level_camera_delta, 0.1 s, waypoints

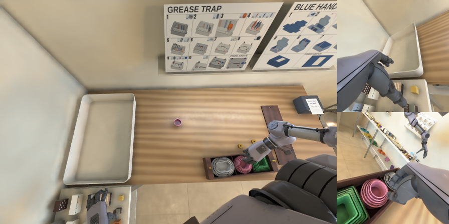R 447 825 55, -17 98 -12, -79 -21 -57, 14, tips 15 32 124, 22 62 125, 5 61 125, -11 40 66, -27 37 59. L -264 731 -144, -7 99 11, 51 12 -85, 96, tips 15 12 123, 26 -105 124, 5 -106 125, -16 -106 122, -40 -102 103. Base. Head -31 68. Camera 1731, 0 92 38, 100 0 0

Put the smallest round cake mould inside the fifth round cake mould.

R448507533499500502501t500500500i500500500m500502500r500500500l500500500 L500499500500500499500 B500500500 E501500
